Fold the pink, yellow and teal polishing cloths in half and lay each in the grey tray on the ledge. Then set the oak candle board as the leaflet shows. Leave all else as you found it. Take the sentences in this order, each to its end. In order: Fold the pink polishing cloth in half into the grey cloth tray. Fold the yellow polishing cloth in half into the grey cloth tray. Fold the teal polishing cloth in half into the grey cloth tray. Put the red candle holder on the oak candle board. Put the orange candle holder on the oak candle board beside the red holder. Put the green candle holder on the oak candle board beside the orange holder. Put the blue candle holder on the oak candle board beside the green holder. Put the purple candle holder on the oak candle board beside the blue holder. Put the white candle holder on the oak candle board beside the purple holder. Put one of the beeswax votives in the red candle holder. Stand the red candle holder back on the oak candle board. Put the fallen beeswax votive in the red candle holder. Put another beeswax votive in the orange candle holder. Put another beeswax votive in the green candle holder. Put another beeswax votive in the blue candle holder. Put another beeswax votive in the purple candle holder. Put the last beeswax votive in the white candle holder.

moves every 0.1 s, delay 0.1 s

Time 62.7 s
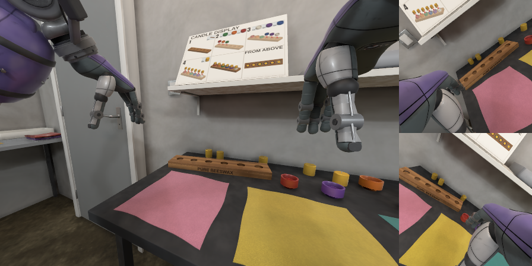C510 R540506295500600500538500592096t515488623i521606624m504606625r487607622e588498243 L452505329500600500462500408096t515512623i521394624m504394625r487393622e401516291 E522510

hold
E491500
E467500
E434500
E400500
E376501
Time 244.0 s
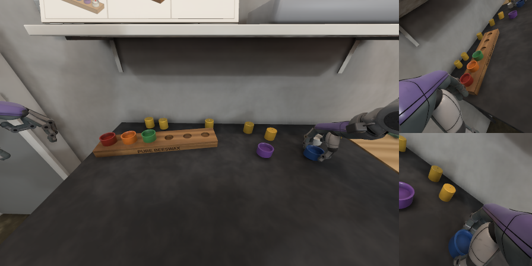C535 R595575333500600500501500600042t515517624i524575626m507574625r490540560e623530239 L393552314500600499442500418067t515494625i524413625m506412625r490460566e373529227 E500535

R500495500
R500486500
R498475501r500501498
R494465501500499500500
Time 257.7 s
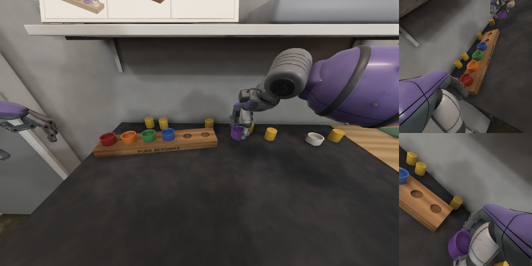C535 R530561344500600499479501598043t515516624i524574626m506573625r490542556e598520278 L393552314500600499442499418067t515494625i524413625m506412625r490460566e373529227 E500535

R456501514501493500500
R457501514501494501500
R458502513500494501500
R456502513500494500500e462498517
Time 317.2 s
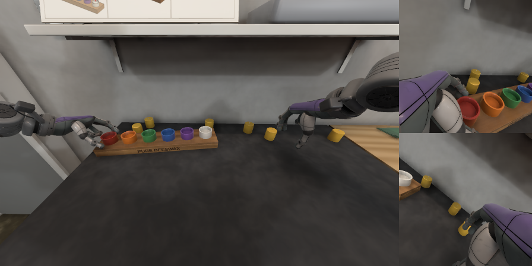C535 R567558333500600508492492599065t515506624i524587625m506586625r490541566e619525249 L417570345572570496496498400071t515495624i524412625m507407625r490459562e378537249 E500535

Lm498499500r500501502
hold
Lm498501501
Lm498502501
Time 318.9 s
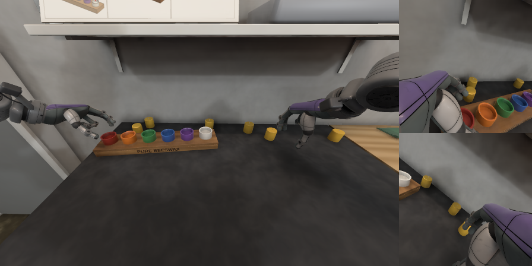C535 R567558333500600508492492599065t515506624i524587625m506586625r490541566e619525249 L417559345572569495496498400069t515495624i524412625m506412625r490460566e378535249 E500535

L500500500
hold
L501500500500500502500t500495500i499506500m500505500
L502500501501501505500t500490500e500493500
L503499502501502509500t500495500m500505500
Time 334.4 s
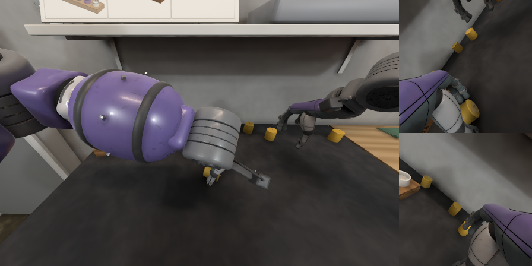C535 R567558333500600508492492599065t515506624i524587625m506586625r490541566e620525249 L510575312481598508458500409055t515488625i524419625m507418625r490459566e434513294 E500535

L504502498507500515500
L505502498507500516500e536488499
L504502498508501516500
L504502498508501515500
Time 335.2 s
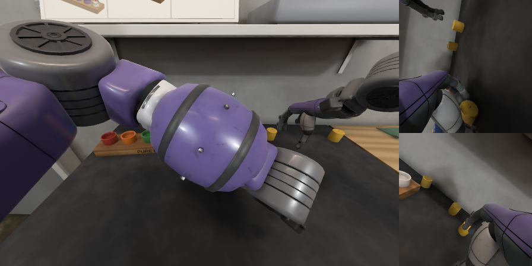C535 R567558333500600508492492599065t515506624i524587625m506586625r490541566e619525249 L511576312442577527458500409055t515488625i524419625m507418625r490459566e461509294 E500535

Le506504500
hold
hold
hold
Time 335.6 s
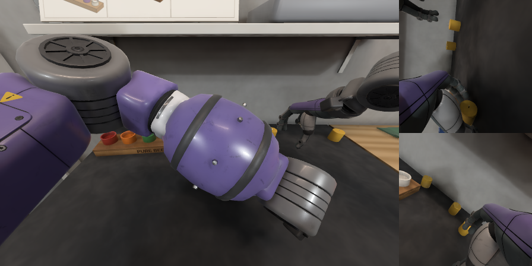C535 R567558333500600508492492599065t515506624i524587625m507586625r490541566e620525249 L511576311437572529458500409055t515488625i524419625m507418625r490459566e464511294 E500535

Lt500495500i500505500m500505500
hold
Li500505500m500505500
Lt500496500i500505500m500505500
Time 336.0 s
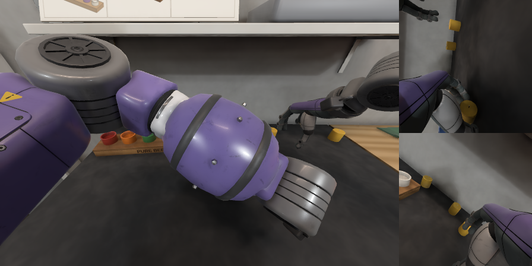C535 R567558333500600508492492599065t515506624i524587625m507586625r490541566e620525249 L511576311437572529458500409046t515484625i524423625m507423625r490459566e464511294 E500535

Lt500496500i500505500m500505500
Lt500496500i500505500m500505500
Lt500495500i500505500m500505500
Lt500495500i500505500m500505500
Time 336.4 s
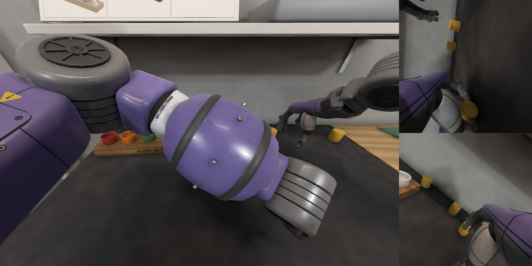C535 R567558333500600508492492599065t515506624i524587625m507586625r490541566e620525249 L511576311437572529458500409037t515480625i524428625m507428625r490459566e464511294 E500535

Lt500498500i500505500m500506500
Lt500496499i499501500m500502499
Lt501490498i499503499m500503498r500500498
Lt501484496i499504498m499505497r500500497
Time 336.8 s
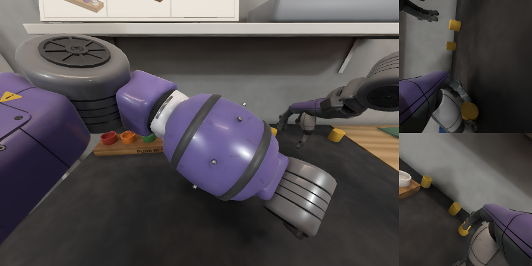C535 R567558333500600508492492599065t515506624i524587625m506586625r490541566e620525249 L511576311437572529458500409034t515480625i524431626m507431626r490459566e464511294 E500535

Lt501484497i499506499m499506498
Li499508499m499508498r500500497
Lm500508498r500500497
Li499509498
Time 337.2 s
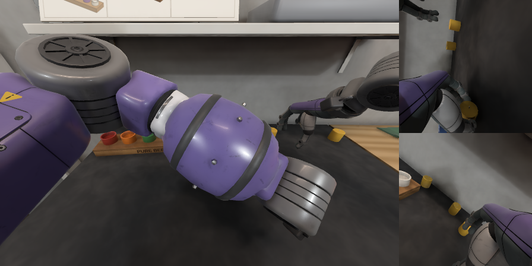C535 R567558333500600508492492599065t515506624i524587625m506586625r490541566e619525249 L511576311437572529458500409032t516477624i523430626m506430625r490459562e464511294 E500535

Li499508498r500500497
L500495500e497501501
L499486500e493503502
L493477502499499498500t500485496m500507498r500499498e481500503
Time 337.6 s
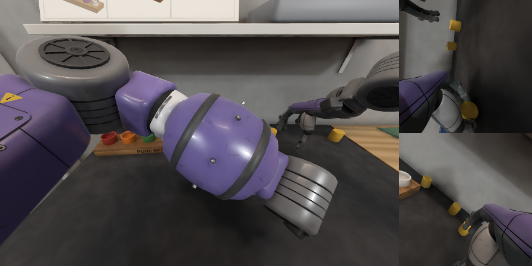C535 R567558333500600508492492599065t515506624i524587625m507586625r490541566e619525249 L511575311437572529458500409032t515478625i523431626m506431625r490459559e464512294 E500535

L483472505498498494500
L473473507496497490500
L467481508495496486500r500499499
L464488509494496485500
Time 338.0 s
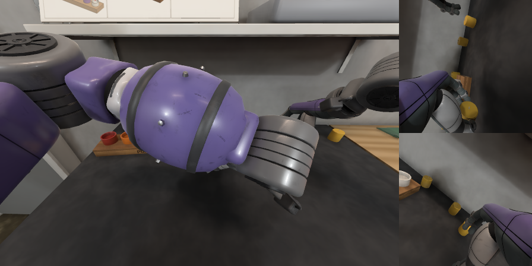C535 R567558333500600508492492599065t515506624i524587625m507586625r490541566e619525249 L503564313445580524461501408032t515478624i523431626m506431625r490458557e451510295 E500535

L464491509494496485500
L463490510494495484500e441506485
L463490509494495484500e442507480
L463491509494495485500e445508476
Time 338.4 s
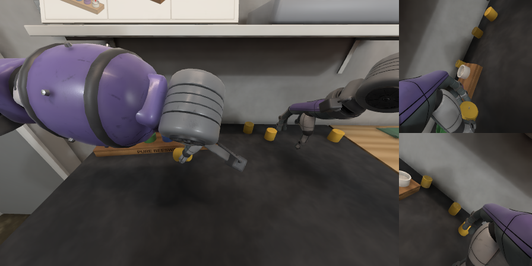C535 R567559333500600508492492599065t515506624i524587625m506586625r490541566e620525249 L488561317464592514467501406032t515478624i523431626m506431625r490458556e425513291 E500535

L463492510494496485500e448512473
L463491510495496485500e451513470
L463493509496495484500e456514467
L462495510496495484500e458515464
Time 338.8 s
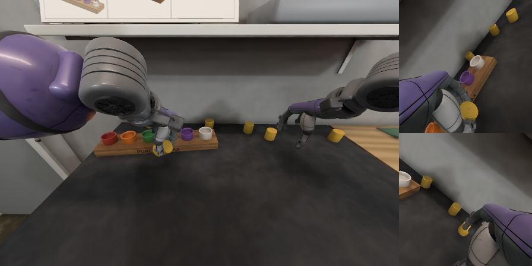C535 R567558333500600508492492599065t515506624i524587625m506586625r490541566e620525249 L473557320485599504473500404032t515478624i523431626m506431625r490458556e403517280 E500535

L463496510497496484500e464514463
L463497510497496484500
L461498510497496483500
L462498510497496484500
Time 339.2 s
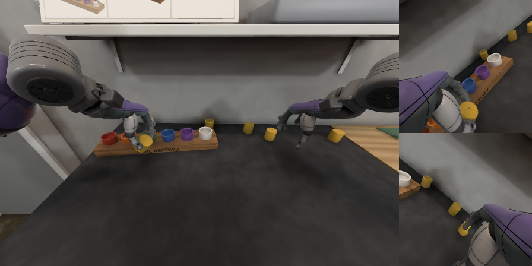C535 R567558333500600508492492599065t515506624i524587625m506586625r490541566e620525249 L458556324509600499479501402032t515478624i523431626m506431625r490458556e387523264 E500535

L461498511497496484500
L462498510497496483500
L463498510497496483500
L463499511497496484500
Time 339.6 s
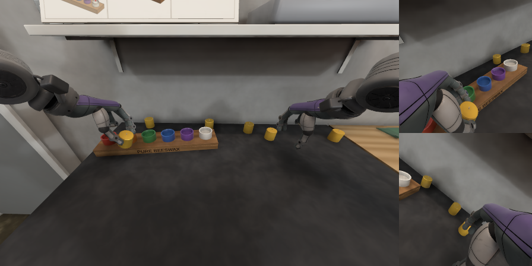C535 R567558333500600508492492599065t515506624i524587625m506586625r490541566e620525249 L443555329534594496485501401032t515478624i523431626m506431625r490458556e379528250 E500535

L463499512497496484500
L463501516497495484500
L463502522498495484500
L467504526499496484500
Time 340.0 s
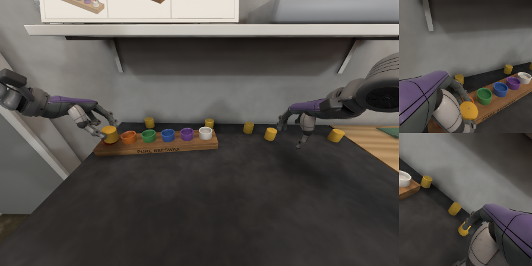C535 R567558333500600508492492599065t515506624i524587625m507586625r490541566e620525249 L428554335555583495492500400032t515478624i523431626m506431625r490458556e376531243 E500535

L471505527499497485500e505504514
L479507522500498490500
L487509515500498494500
L495510508
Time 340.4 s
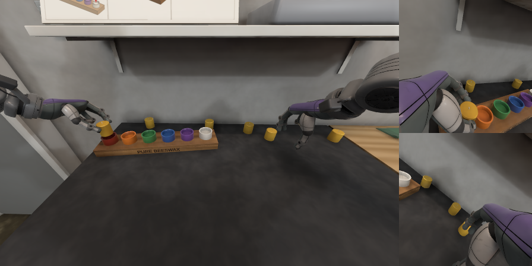C535 R567559333500600508492492599065t515506624i524587625m506586625r490541566e620525249 L417557345570572497495500400032t514478624i523431626m506431625r490458556e378533248 E500535

hold
Lt502485497r500499499
hold
hold
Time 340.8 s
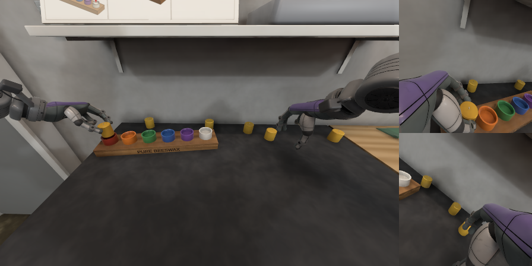C535 R567559333500600508492492599065t515506624i524587625m506586625r490541566e619525249 L417558346571571497496500400032t515478624i523431626m506431625r490457556e378534250 E500535

L499500500
hold
L499501499
L500502499
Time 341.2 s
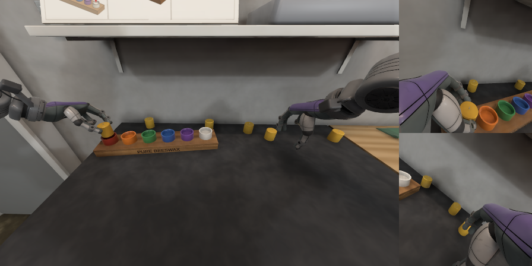C535 R567559333500600508492492599065t515506624i524587625m507586625r490541566e620525249 L417558346571571497496500400032t515478624i523431626m506431625r490457556e378534250 E500535

L500503500
L500504500
L500504500
L500504500
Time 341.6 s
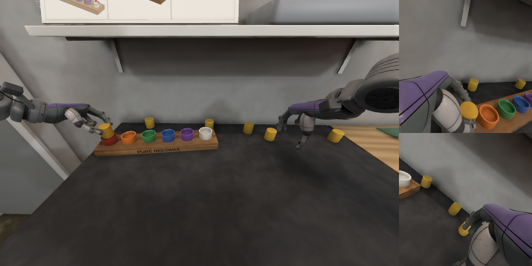C535 R567559333500600508492492599065t515506624i524587625m506586625r490541566e619525249 L417560346571571497496500400032t515478624i523431626m506431625r490457556e378534249 E500535

L500504500
L500504500
L500503500
L500503500
